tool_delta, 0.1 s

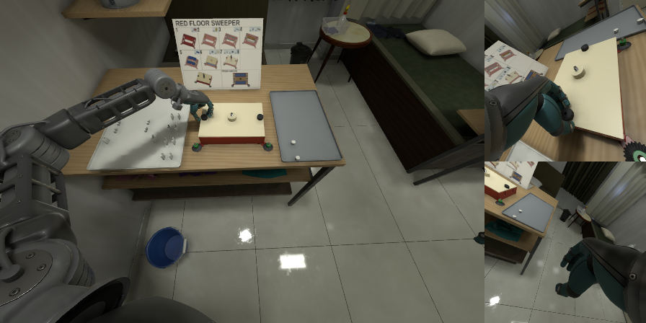R 498 367 -10, 0 100 0, 20 0 98, 36, tips 15 21 124, 24 72 126, 6 72 125, -10 41 66. L -168 525 512, -1 100 0, -78 -1 -63, 33, tips 15 -23 124, 24 -70 125, 6 -71 125, -10 -40 66. Base. Head 29 61. Camera 1443, 0 88 48, 100 0 0

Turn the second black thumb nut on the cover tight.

R500500500500500500501t500499500i500500500m500501500r500500500 L501499499501501458500t500500500i500500500m500500500r499500500 B500500500
